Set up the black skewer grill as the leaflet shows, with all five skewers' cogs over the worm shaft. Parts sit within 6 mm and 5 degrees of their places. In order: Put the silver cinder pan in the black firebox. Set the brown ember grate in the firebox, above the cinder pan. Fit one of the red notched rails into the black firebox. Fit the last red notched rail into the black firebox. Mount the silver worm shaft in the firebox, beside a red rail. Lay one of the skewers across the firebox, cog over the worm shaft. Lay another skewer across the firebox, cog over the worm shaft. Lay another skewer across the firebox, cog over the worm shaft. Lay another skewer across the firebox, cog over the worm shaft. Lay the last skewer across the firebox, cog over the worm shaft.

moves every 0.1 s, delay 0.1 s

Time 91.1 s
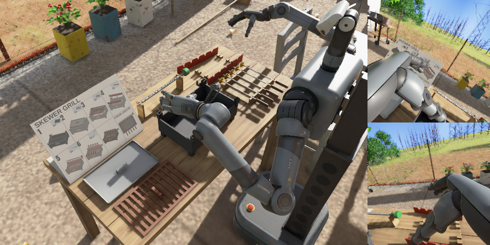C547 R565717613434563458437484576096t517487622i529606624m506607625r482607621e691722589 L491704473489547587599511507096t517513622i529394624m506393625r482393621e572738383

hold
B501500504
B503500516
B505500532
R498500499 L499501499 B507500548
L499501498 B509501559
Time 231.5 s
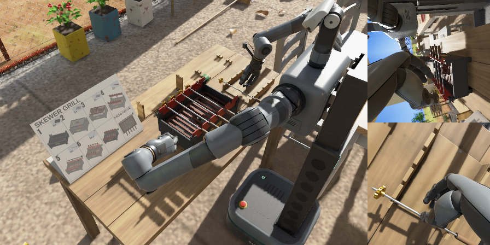C547 R572776575441567455545574550018t517529624i525564625m506564625r486565621e669695604 L476727433479558579404504471034t517478623i526428625m506428625r487460566e540663395

hold
R501499500
R500500499
R494504496500501500500
R489508492
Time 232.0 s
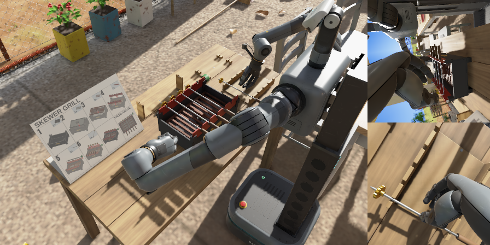C547 R571776574440567455545574550018t517529624i525564625m506564625r486565621e668696604 L476727433479558579404504471034t517478623i526428625m506428625r487460566e540663395

R487510490
R487510490
R489509491500500501500
R492507493
hold
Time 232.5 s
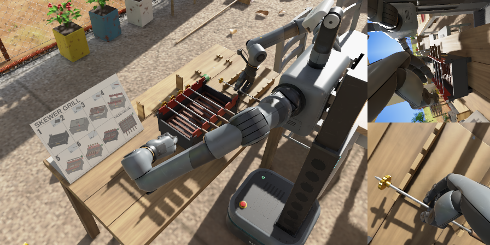C547 R564781569440566455544574550018t517529624i525564625m506564625r486565621e661704606 L475727433479558579404504471034t517478623i526428625m506428625r487460566e540663395

hold
hold
Rt500505500i499494500m500496500r500495500
hold
Rt500505500i499494500m500495500
Rt500504500i499494500m500495500r500495500
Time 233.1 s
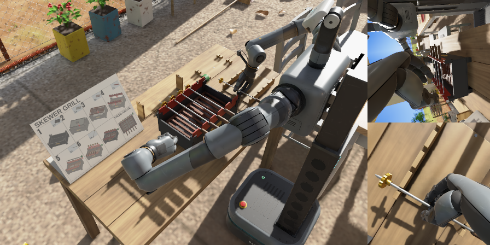C547 R564782569440566455544574550010t517533624i525559625m506560624r486560621e660705606 L476727433479558579404504471034t517478623i526428625m506428625r487460566e540663395

Rt500504500i499494500m500495500r500495500
Rt500504500i499494499m500495500r500495500
Rt500504500i500498499m500495500r500495500
Rt500505500m500496500r500496500
R500496500t500501500i500498500m500500499r500495500
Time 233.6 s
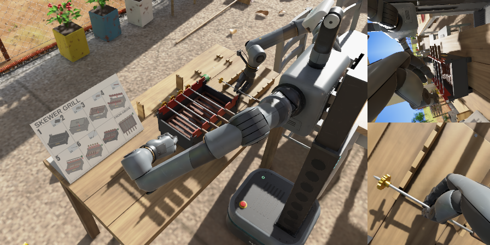C547 R564782569440566455544574550000t517538624i524554625m506553625r487554621e660705606 L475727433479558579404504471034t517478623i526428625m506428625r487460566e540663395

R500490500t501507497i499494498m500500499r500494500
R499484500t502513494i499489496m500498498r500498499
R499479499t502518492i499488495m500496498r500496498
R497472496r500497499e498486501
R492464492500501499500r500498499
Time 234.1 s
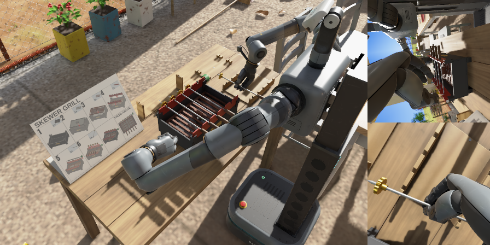C547 R564774569440566455544574550000t517544622i524552624m506552623r487549620e660702606 L476727433479558579404504471034t517478623i526428625m506428625r487460566e540663395

R486460487499501499500
R480461481t503513495r500499499
R475464476499501500500
R472467473r500499500
R470470471499501499500
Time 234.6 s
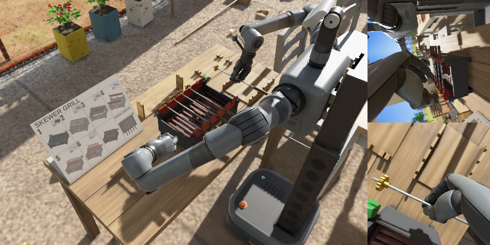C547 R554753559439566456546575548000t516544622i524552624m506551623r487548620e650698608 L476727433479558579404504471034t517478623i526428625m506428625r487460566e540662395

R469473471
R468478469499501499500
R467482468
R467488468500501500500
R468497469500501500500
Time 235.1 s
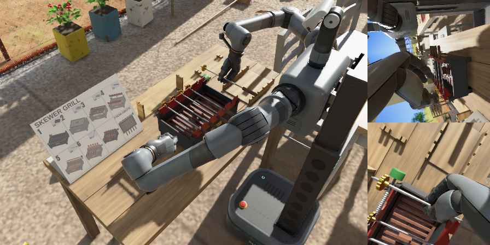C547 R536741542440567456548574547000t516544622i524552624m506551623r487548620e622699605 L475727433479558579404504471034t517478623i526428625m506428625r487460566e540662395

R475505475499501500500
R486511485
R494511494
hold
hold
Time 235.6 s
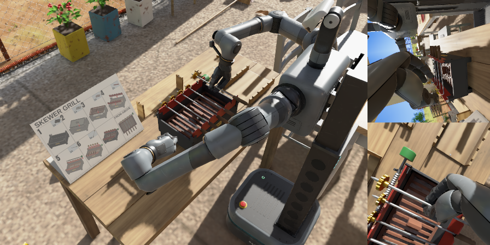C547 R527745532440567456549574546000t516544622i524552624m506551623r487548620e607701598 L475727433479558579404504471034t517478623i526428625m506428625r487460566e540662395

hold
R500500500
R500504500500501500500
R499510500
R499514499499501500500
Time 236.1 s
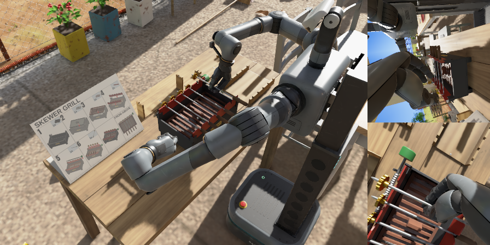C547 R527746532439567457549574545000t516544622i524552624m506551623r487548620e607701598 L475727433479558579404504471034t517478623i526428625m506428625r487460566e540662395

R499514500
R500513500
R501511500
R501509500
R501507500
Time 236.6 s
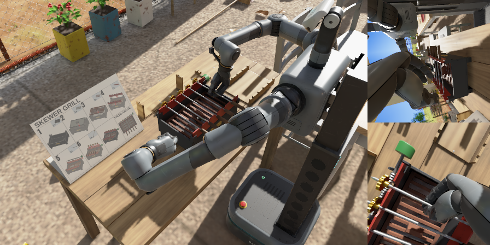C547 R526753532439566456550575544000t516544622i524552624m506551623r487548620e607705598 L475727433479558579404504471034t517478623i526428625m506428625r487460566e540662395

R500505500i499489495
hold
R501501500
R501500500
hold
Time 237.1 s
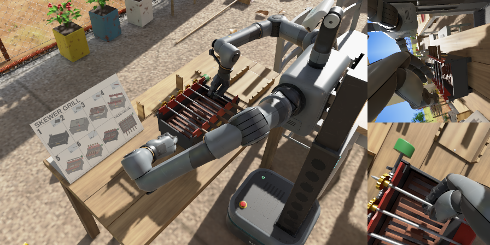C547 R526755532439566456550575544000t516544622i524552624m506552623r487548620e607706598 L475727433479558579404504471034t517478623i526428625m506428625r487460566e540662395

Rt501507497i500494498m500498499
Rt501500500i500500501m500499500
Rt500499500i500501500m500501500r500501500
Rt500499500i500501499m500502500r500502500
R501498501t500498500i500502499m500503500r500503500
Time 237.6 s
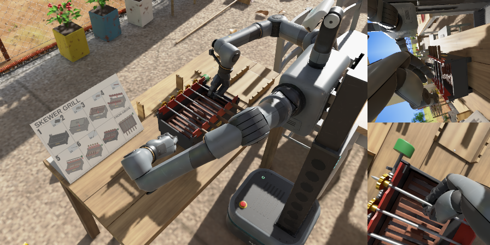C547 R526755532439566456550575544000t516542622i524553625m506552623r487548620e607706598 L475727433479558579404504471034t517478623i526428625m506428625r487460566e540662395

R503496502t500496500i501505499m500505500r499507500
R507493504t500488501i501511501m500511501r499516501
R510489507t500482501i501515500m500514500r498525502
R513486509t501479501i502518500m500514500r498525499
R514483509t501481501i502516500m500515501r498516499
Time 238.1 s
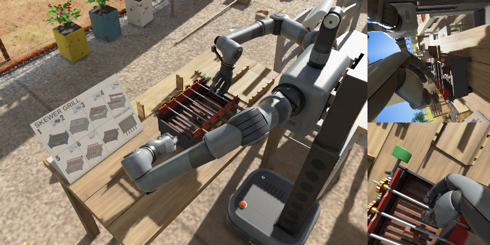C547 R530751534439566456550575544020t516529623i525566625m506565624r485569622e610704600 L475727433479558579404505471034t517478623i526428625m506428625r487460566e540662395

R517479505499498501500t500488500m500513501r499508499
R522473499498496502500t500494500
R529471491498494503500r500500501
R534473482497493504500
R535476478497494503500
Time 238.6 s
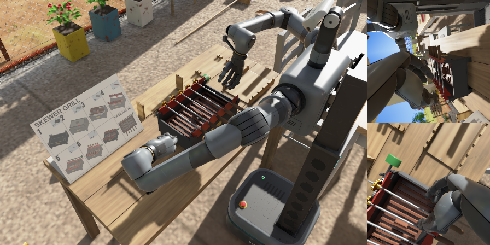C547 R542738534440563451544578545050t517514623i527579625m506580625r484581621e620699604 L475727433479558579404505471034t517478623i526428625m506428625r487460566e540662395

R534476480497494503500e515487504
R528478484498495502500e512488503
R520484489498497501500
R511490494499498501500
R504496498
